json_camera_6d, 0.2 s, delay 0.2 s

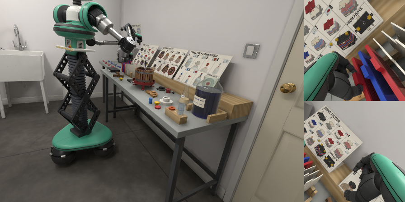R -144 -571 1606, 11 79 60, 59 -53 60, 32, tips 15 14 124, 15 79 125, 6 44 74, -10 40 66, -21 39 60. L -274 -481 1902, -17 87 46, -86 9 -50, 16, tips 15 -24 125, 15 -67 126, 7 -44 74, -10 -40 66, -21 -39 59. Base. Camera 1184, 10 -93 -35
{"right": {"position": [-0.144, -0.571, 1.606], "rotation": [-0.796, -0.289, 0.531, 0.595, -0.534, 0.601], "gripper": 0.032, "thumb": [0.015, 0.014, 0.124], "index": [0.015, 0.079, 0.125], "middle": [0.006, 0.044, 0.074], "ring": [-0.010, 0.040, 0.066], "little": [-0.021, 0.039, 0.060]}, "left": {"position": [-0.274, -0.481, 1.902], "rotation": [0.476, 0.478, -0.738, -0.863, 0.094, -0.496], "gripper": 0.016, "thumb": [0.015, -0.024, 0.125], "index": [0.015, -0.067, 0.126], "middle": [0.007, -0.044, 0.074], "ring": [-0.010, -0.040, 0.066], "little": [-0.021, -0.039, 0.059]}, "base": [0.000, 0.000, 0.000]}

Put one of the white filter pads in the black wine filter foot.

{"right": {"position": [-0.145, -0.571, 1.606], "rotation": [-0.796, -0.289, 0.531, 0.595, -0.534, 0.601], "gripper": 0.032, "thumb": [0.015, 0.014, 0.124], "index": [0.016, 0.078, 0.125], "middle": [0.006, 0.044, 0.075], "ring": [-0.010, 0.041, 0.066], "little": [-0.020, 0.039, 0.060]}, "left": {"position": [-0.275, -0.475, 1.904], "rotation": [0.476, 0.479, -0.738, -0.863, 0.095, -0.495], "gripper": 0.000, "thumb": [0.019, -0.062, 0.109], "index": [0.022, -0.029, 0.108], "middle": [0.007, -0.044, 0.071], "ring": [-0.010, -0.040, 0.063], "little": [-0.020, -0.039, 0.056]}, "base": [0.000, 0.000, 0.000]}
